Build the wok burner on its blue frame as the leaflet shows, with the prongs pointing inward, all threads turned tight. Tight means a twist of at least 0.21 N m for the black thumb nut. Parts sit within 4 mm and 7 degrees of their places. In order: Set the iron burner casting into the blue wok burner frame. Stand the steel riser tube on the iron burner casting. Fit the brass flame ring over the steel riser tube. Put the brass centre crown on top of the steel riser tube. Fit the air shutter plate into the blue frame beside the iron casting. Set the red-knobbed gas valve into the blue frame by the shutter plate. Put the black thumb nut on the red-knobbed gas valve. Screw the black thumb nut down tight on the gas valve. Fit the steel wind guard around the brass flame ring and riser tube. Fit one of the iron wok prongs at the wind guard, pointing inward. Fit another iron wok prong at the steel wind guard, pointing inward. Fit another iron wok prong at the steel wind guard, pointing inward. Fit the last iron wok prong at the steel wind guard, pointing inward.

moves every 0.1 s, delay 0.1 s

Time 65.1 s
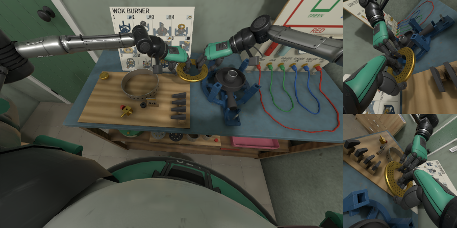C563 R540592356485597520401484505025t515527624i523567625m507567625r490542556l478542551e601535275 L511592353513597522404517479025t516473624i525433625m509433625r490458556l478458551e404536303 E514557

R536485493500511501500e523490478 L537484504501512499500
R536487493500511501500 L537486504500512500500
R536489493500511500500 L537489504500511500500
R535491493499511500500 L537491504500511499500
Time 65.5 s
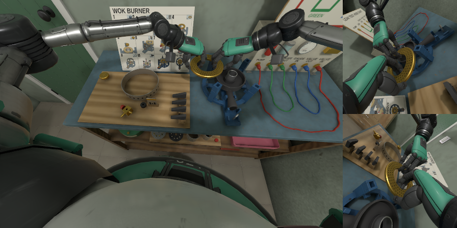C563 R553587354488597522403483519025t515527624i523567625m506567625r490542556l478542551e611530266 L524587354515597520402517493025t516473624i525433625m508433625r490457556l478458551e417536310 E514557

R535494493500511500500 L537494503501511499500
R535497493500511500500e514496478 L537497504501511499500
R535501493500511500500e512497480 L537501504500512499500
R534505494500511501500e510498482 L537505504500512499500
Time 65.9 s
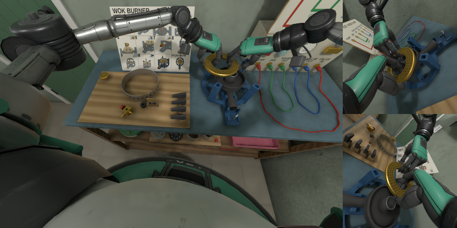C563 R569585351492597523408484535025t515527624i523567625m506567625r490542556l478542551e618529256 L541585357519597517402517510025t516473624i525433625m508433625r490457556l478458551e432538315 E514557

R533513494500511500500 L536513504501511500500
R531520494500510500500 L534521503501510500500
R522526495500507500500 L525526502501507499500
R513526497500504500500 L513527500500504499500
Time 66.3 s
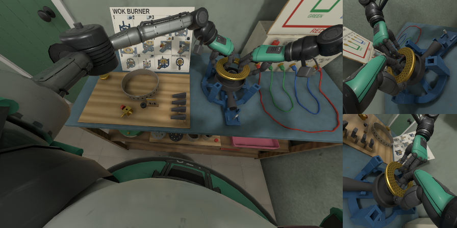C563 R582592349495597524414484549025t515527624i523567625m506567625r490542556l478542551e621530249 L556592359521597514405517524025t516473624i525433625m508433625r490457556l478458551e451543316 E514557

R504517499 L504517500
hold
R498498500501500500500 L498499500
R499498499 Lt506458480m497520491
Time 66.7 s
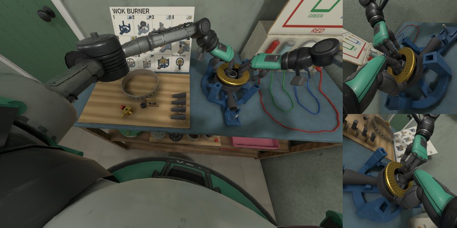C563 R585598349496597524415484550025t515527624i523567625m506567625r490542556l478542551e621533248 L558598359522597514405518526025t516473624i525433625m509433625r490457556l478458551e457547314 E514557

hold
R500500500 L500500500501501499500
R499502500501500499500 L500502500501500498500
R499503500 L500503500
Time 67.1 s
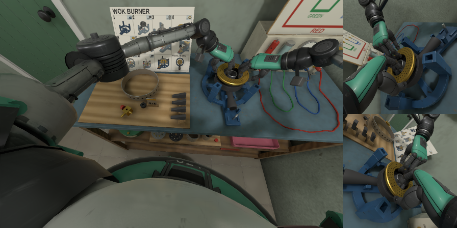C563 R584598349496597524415484550025t515527624i523567625m506567625r490542556l478542551e621533249 L558598359522596515405518527025t517473624i525433625m508433625r490457556l478458551e457547314 E514557

R499503499 L499502499
R499503499 L500503499
R499504499 L500504499
R500506499 L500505499
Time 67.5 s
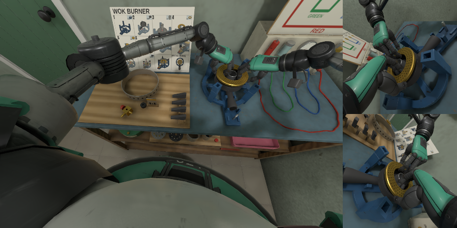C563 R585600349497597525415484550025t515527624i523567625m506567625r490542556l478542551e621534249 L559601359523596515405518526025t517473624i525433625m508433625r490457556l478458551e457549314 E514557

R499508499t503532487i499483494m499484493 L499507499t504467487i496518494m498516494
R500508499502499503500t501512497i500494499m500494498 L499507499499501497500t501488497i499506498m499505498
R501507498503498506500t500499500i500501500m500501500 L498507500498502494500t500501500i501500500m501500500
R502506499 Li501499500m501499500
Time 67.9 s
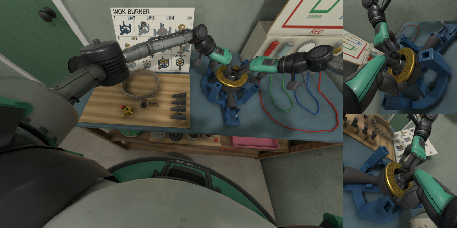C563 R585601350494596528415480549027t514526624i523568626m506568625r490542556l478542551e622535249 L559601360527595515406522527027t516474624i525432625m507432625r490457556l478458551e457550314 E514557

Rt501499500i500501500m500502500 Lt501501500i500499500m501498500
Rt500498500i500501500 L499503499t500501500i500499500m500497500
Rt500497500i499502500m500504501 Lt500503500i500498500m501495500
Ri499502499m501505500 Lm501495500
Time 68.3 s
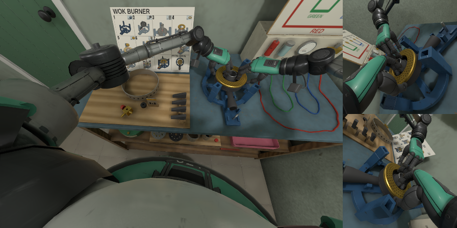C563 R585602349491595529416477548030t515524624i523570626m506568625r490542556l478542551e622537247 L558602359530594514407525527030t517476624i525430626m507432625r490457556l478458551e456552313 E514557

R499500498t500499500 L499500499m501494501
R499486497i500499500m501506501 L493489500500499501500e489491504
R500471492500499498500 L484478501501498501500t500504500i500497500m500491501r500501502l500501501e477485507
R504463479500499494500t500499500i501499500m500501500r500499502l500499501e510476477 L466477504503495502500t499509500i499492500m499490500r500503503l500502505
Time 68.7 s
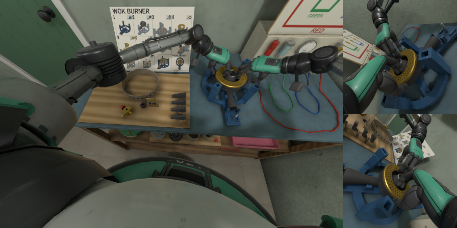C563 R584600348491595529415477548035t515522624i522571625m507572625r490542556l478542551e622536247 L557601359529595514407525527036t516478624i526428626m508427625r490457556l478458551e454551313 E514557

R505467463500499490500m500497500r500497503l501497503 L451485504503493503500t499512500i499488500m499489500r500502506l500501504
R506477451501499489500t501500500i501500500r500499506l501498506 L444492505503492503500i499491500m499495500r500501504l501502504
R507488447501499489500r500499504l500500504 L443497506503492503500l501501504
R507497453500499491500r500500503l500500503 L444500506503492503500t500501500r500500502l501500504e450492489
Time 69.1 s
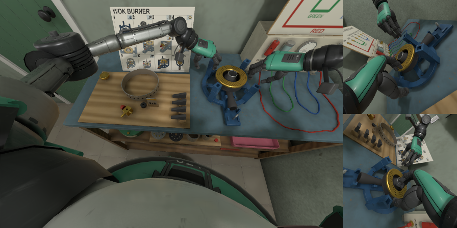C563 R588587333503595530412488547034t515522624i523570625m507571625r490540561l479540555e627528233 L537594361524595521404520518060t515490624i524416626m507415625r490460562l478461556e435546314 E514557

R506501463499499493500r500500502l500500502 L444501506503492503500r500500502e454491487
R503502479r500500502 L444502507502493502500r500500502e457492484
R501501492r500500502l500500502 L443503507502493502500r500500502l500500501
Rr500500502 L443504507502492502500r500500502
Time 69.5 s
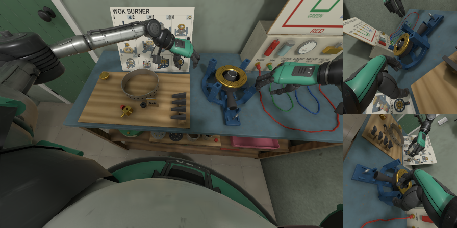C563 R590587321511595531411495546034t515522624i523570625m507571625r490540564l478540558e628529218 L514594364519594527402517509060t515491624i524416626m507416625r490460564l479461559e416543309 E514557

Rr500500502 L443504507501492502500i499500500
Rl501499501 L444504507500493502500
L444505506500493502500e471494477
L444506506500493502500e474491478
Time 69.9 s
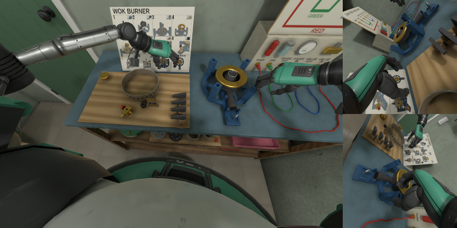C563 R590587321510595530411495546034t515522624i523570625m507571625r490540566l479539560e628529218 L491596367513594531401514498060t515491624i523416626m507416625r490460566l479461560e401541299 E514557

L443506507500492502500
L444506507499492502500
L444506507499492502500
L444507507498493502500
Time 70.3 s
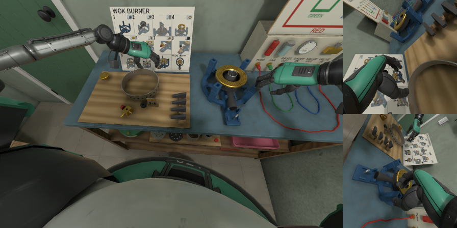C563 R590587321510595530411495546034t515522624i523570625m507571625r490540566l479539560e628528218 L470598369508595532401512488060t515491624i523416626m507416625r490460566l479461560e391539290 E514557

L444507507498493502500
L444508506497493502500
L444508507497492501500
L444508507497492501500
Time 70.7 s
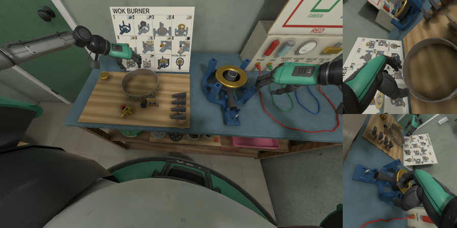C563 R590587321510595530411495546034t515522624i523570625m507571625r490540566l479539560e628528218 L447601372503596529403509478060t515491624i523416626m507416625r490460566l479461560e386537283 E514557

L444508507497493502500
L444509507496493502500
L444510507495492502500
L445511507495492502500
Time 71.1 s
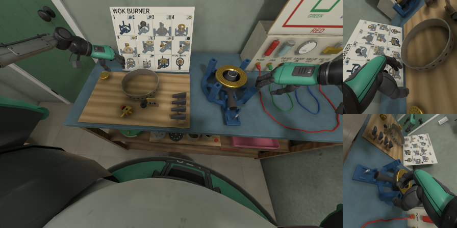C563 R590587321510595530411495546034t515522624i523570625m507571625r490540566l479539560e628528218 L424605375498597525406507468060t515491624i523416626m507416625r490460566l479461560e384537279 E514557

L447512507496493502500e504502507
L455514506496494502500e507503511
L466513505497495502500
L482509502
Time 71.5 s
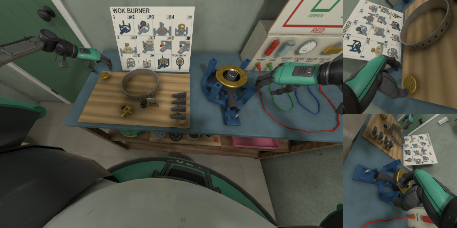C563 R590587321510595530411495546034t515522624i523570625m507571625r490540566l479539560e629529218 L401611377494598517410502457060t515491624i523416626m507416625r490460566l479461560e385538282 E514557

L493504501
hold
hold
hold
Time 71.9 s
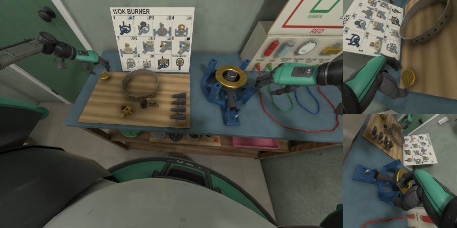C563 R590587321510595530411495546034t515522624i523570625m507571625r490540566l479539560e628529218 L398613378493598517410501456060t515491624i523416626m507416625r490460566l479461560e387540284 E514557

hold
L502507499
L504515498499500500500
L503518498
L501515500t500497500i500502500m500503500
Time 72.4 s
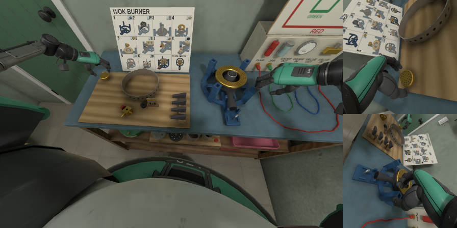C563 R590587321510595530411495546034t515522624i523570625m507571625r490540566l479539560e628529219 L399616378493598516410500456060t515491624i523416626m507416625r490460566l479461560e387541284 E514557

L500510500t500494500i500504500m500505500
L500505500m500505500
Lt500495500i500504500m500505500
Lt500501500i500505500m500502500
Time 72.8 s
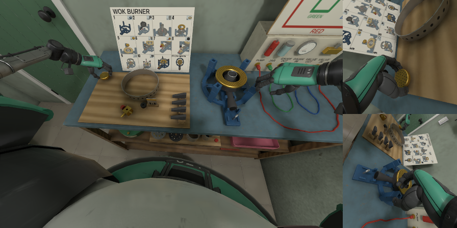C563 R590587321510595530411495546034t515522624i523570625m507571625r490540566l479539560e628529218 L399620378493598516410500456052t515486624i523419626m507420625r490460566l479461560e388543285 E514557

Li500505500m499500500
Lt500496500i500501500m500502500
L502498499t501486499i500503499m500506499r500499498l500500498
L510487498t501479497i499507499m500509498r500500497l501500497
